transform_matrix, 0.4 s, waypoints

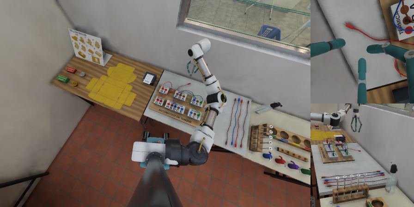R 700 -280 235, 1 -4 -100, -35 94 -4, 35, tips 0 -41 199, 14 8 199, -14 8 199. Base. Camera 63 -4 1057, 36 3 -93, 8 -100 0
matrix: -0.936 -0.352 0.014 0.700 -0.353 0.935 -0.037 -0.280 0.000 -0.040 -0.999 0.235; gripper: 0.035; thumb: 0.000 -0.041 0.199; index: 0.014 0.008 0.199; middle: -0.014 0.008 0.199
base: 0.000 0.000 0.000

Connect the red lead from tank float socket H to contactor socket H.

matrix: -0.912 -0.410 0.022 0.719 -0.411 0.911 -0.035 -0.308 -0.006 -0.041 -0.999 0.090; index: 0.014 0.008 0.200; middle: -0.013 0.007 0.199
